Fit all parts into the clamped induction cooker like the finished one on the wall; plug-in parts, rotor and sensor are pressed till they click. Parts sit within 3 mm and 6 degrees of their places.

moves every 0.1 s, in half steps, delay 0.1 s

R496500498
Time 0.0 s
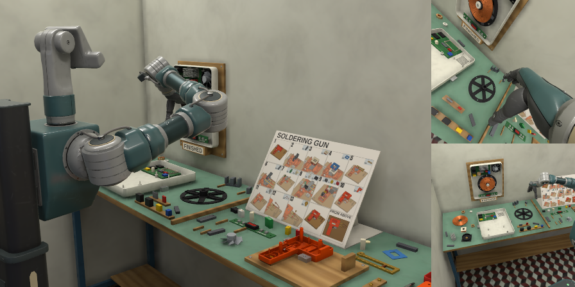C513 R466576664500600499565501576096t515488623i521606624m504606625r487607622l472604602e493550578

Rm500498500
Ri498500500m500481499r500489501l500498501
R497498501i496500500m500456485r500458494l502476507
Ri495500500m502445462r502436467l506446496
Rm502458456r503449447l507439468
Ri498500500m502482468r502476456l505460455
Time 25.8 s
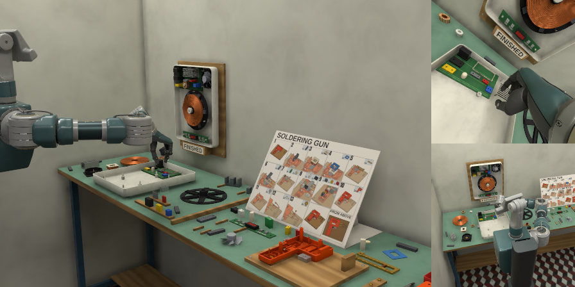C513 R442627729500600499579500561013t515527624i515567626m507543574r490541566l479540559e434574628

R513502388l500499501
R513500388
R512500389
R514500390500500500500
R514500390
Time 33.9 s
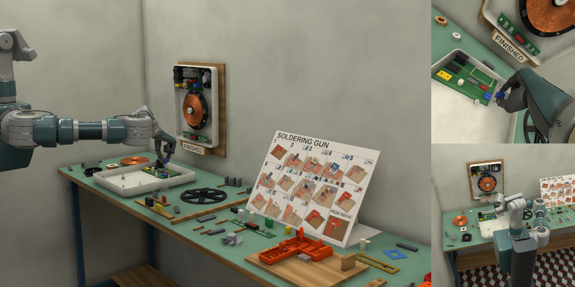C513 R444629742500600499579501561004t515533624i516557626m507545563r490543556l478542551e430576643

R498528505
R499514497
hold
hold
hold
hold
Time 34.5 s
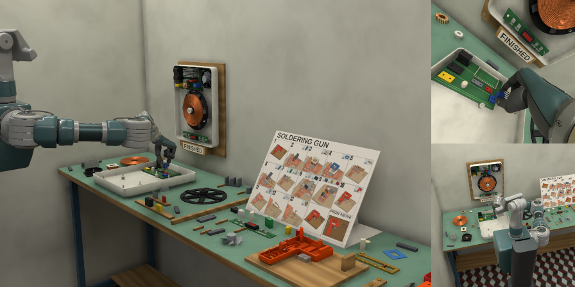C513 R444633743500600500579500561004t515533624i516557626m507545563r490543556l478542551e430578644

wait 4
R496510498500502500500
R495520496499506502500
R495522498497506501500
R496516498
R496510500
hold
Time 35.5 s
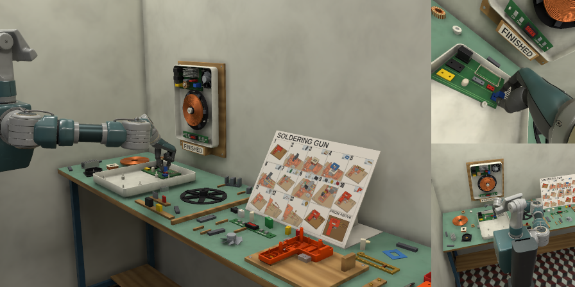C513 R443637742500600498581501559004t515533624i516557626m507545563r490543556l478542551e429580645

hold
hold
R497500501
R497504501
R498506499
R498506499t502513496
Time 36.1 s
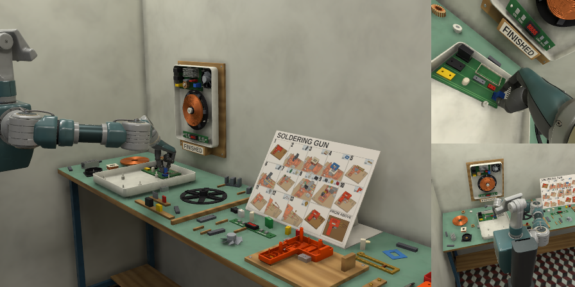C513 R443638742500600499581501559004t515533624i516557626m507545563r490543556l478542551e429580645

hold
hold
hold
R497508501t503521493i504479491m500499501
R496512500t505529487i506470485
R496516498t505530487
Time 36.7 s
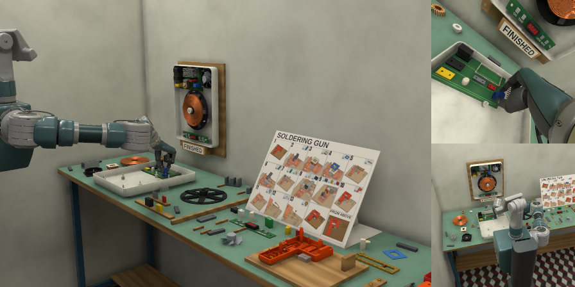C513 R444639742500600499581501559003t515533624i516557626m507545563r490543556l478542551e429581645

R496518498t505531487i506470485m500500499
R496518498i506469484
hold
hold
R495522498t505534484i507466481
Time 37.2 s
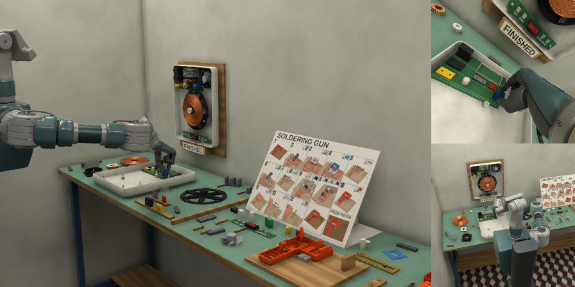C513 R444639742500600499581500559002t515534624i516557626m507545563r490543556l478542551e429581645

R493528497t506536482i508464479
R492534494t506537481i508463478
R492538494t505536482
R492536494
R490538493
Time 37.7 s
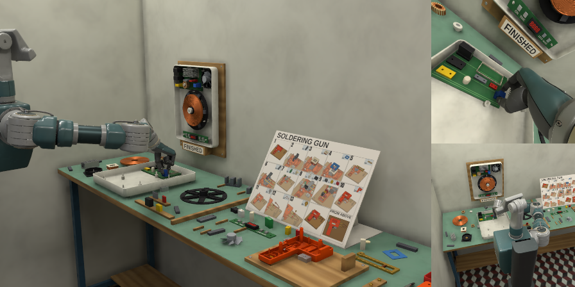C513 R443640742501600500581499559001t515535624i516557626m507545563r490543556l478542551e429582645

hold
hold
R495528496
R497518497
R498510499
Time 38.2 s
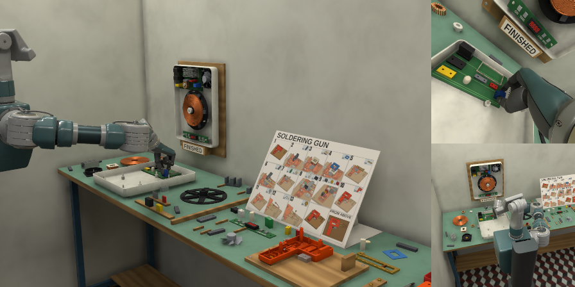C513 R443640742501600500581500559001t514535623i516558626m507545563r490543556l478542551e429582645

R500504500
R500504500
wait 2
R498502499
R498498499
R498496499
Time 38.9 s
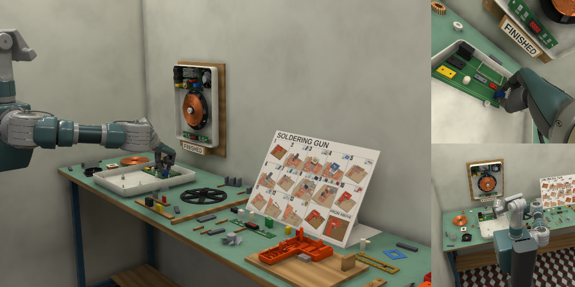C513 R443640742500600499581501559002t515534624i516557626m507545563r490543556l478542551e429581645

R498494499
R498492499
hold
hold
Rt502520493i504479492
Rt499500500i500499500
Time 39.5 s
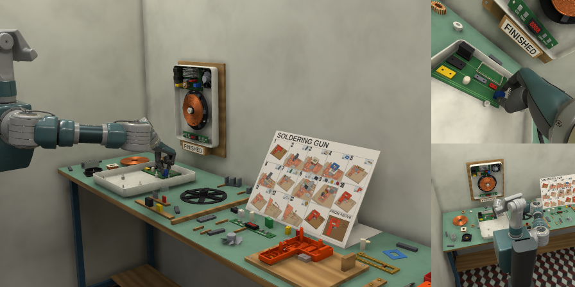C513 R443640742500600498581501559002t515534624i516558626m507545563r490543556l478542551e429581645

Rt500499500i499501500
Rt500499499i499501499
R497498501t500499499i499502499
Rt500498499i500502499
Rt500495500i499507499m500499504r500500503l501498502
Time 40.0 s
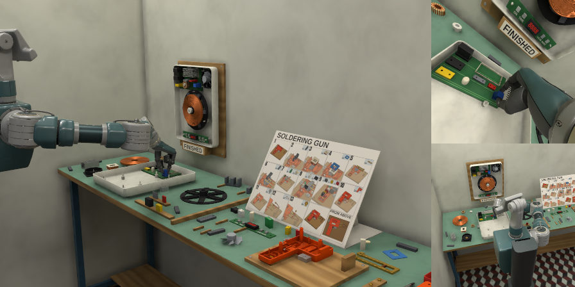C513 R444639742500600499581501559007t515531623i516561625m507545563r490543556l478542551e429581645

Ri499505500r500499504l501498503
Rt500498501m500498505l501498506
Rm499500506r500498506
Rt500501501
Ri500499500m500500503r500499505l500500502
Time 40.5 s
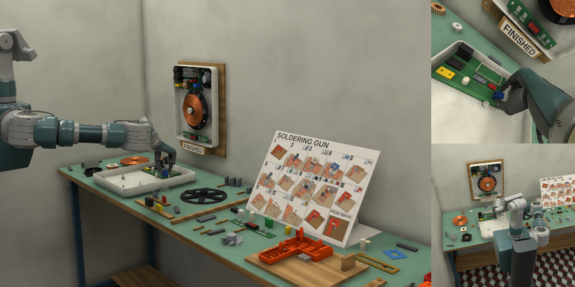C513 R444639742500600499581501559012t515527624i515566626m506543571r490540563l479539557e429581645

Rm500500502r500500502l500500502
Rm500500502r500500502
Rm500500502
Rm500501502l500500501
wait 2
R498472499
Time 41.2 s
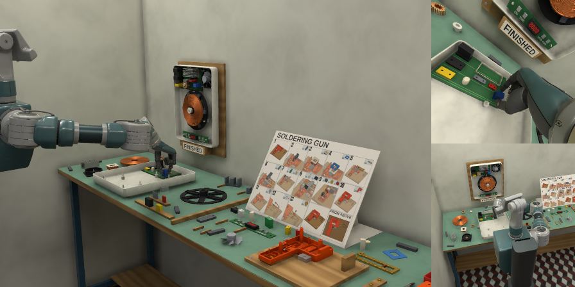C513 R444639742500600498581501559012t515528625i515565626m507544574r490540566l478539560e429581645

R497448492
R497440462
R499452423
R505470397
R502488389500498500500
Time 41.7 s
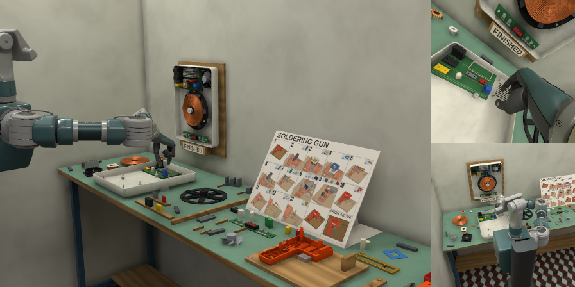C513 R444628729500600499581501559012t515528625i515565626m507544574r490540566l478539560e433575631

R501498386
R501500386500498500500
R502500387
R502500387
R501500386499498502500
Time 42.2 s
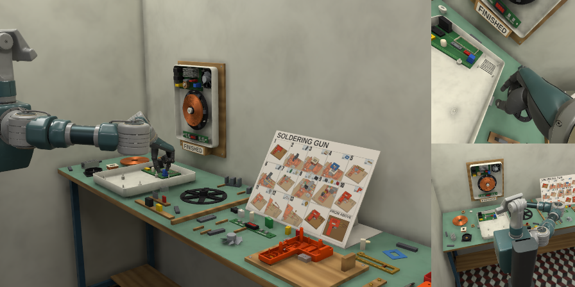C513 R446627699500600500580500560012t515528625i515565626m507544574r490540566l478539560e433574601

R501500384
R503500385500498500500
R502500387
R501500386
R501498386500498500500
